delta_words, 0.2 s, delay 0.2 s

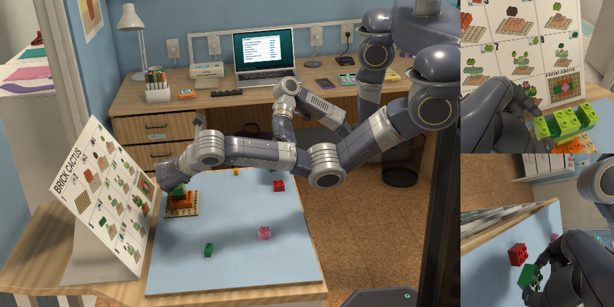R 73 702 1293, -55 80 -23, 39 0 -92, 16, tips 15 24 124, 16 66 125, 6 45 62, -10 42 56, -22 41 51. L -201 659 1154, -1 81 59, 100 0 1, 20, tips 16 -21 124, 15 -67 126, 7 -45 63, -10 -43 56, -22 -42 50. Base. Camera 1606, -4 45 89, 100 8 0

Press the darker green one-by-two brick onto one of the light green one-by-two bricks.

R left 81 up 33 near 29 cw 7 close 16t501512497i501490498m500500500r500499500l501499500 L right 9 up 25 near 18 ccw 8 open 16t499509500i500485500m500501508r500502505l500502505 B500500500
